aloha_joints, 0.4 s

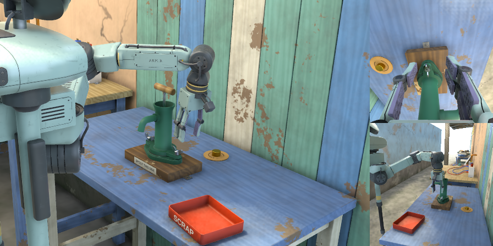R joints -56 112 80 105 -106 -101 -135, 690 40 170, 1 19 -98, -99 10 1, 53. Torso joints 601. Base. Camera -288 -1020 727, 63 70 -34, 75 -66 4
[-0.979, 1.952, 1.402, 1.840, -1.855, -1.763, -2.356, 0.44, 0.601, 0.000, 0.000, 0.000]

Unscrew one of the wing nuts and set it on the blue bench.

[-1.019, 1.913, 1.492, 1.798, -1.810, -1.721, -2.525, 0.44, 0.602, 0.000, 0.000, 0.000]
